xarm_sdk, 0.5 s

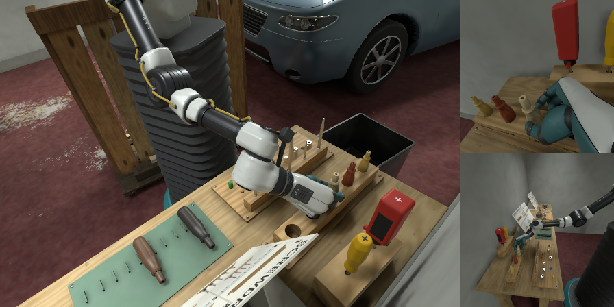R 645 -296 72, 30 73 -62, 93 -37 0, 14, tips 17 27 124, 15 66 125, 6 45 63, -10 43 57, -22 41 52. Base. Camera 669 -753 598, -41 61 -68, 87 48 -9
arm.set_servo_cartesian([645.3, -296.4, 72.2, 179.9, -52.0, 68.1])
arm.set_gripper_position(123)
arm.move_thumb(17.2, 26.5, 124.2)
arm.move_index(15.5, 65.7, 125.5)
arm.move_middle(6.3, 45.1, 63.3)
arm.move_ring(-9.9, 43.0, 56.7)
arm.move_little(-21.5, 41.1, 51.9)
base.move(0.0, 0.0, 0.0)

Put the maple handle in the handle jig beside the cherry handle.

arm.set_servo_cartesian([644.0, -297.0, 78.4, 180.5, -51.8, 67.3])
arm.set_gripper_position(158)
arm.move_thumb(17.2, 23.2, 124.2)
arm.move_index(15.5, 69.2, 125.6)
arm.move_middle(6.3, 44.4, 63.1)
arm.move_ring(-9.9, 42.9, 57.3)
arm.move_little(-21.4, 41.6, 51.7)
base.move(0.1, 0.0, 0.0)
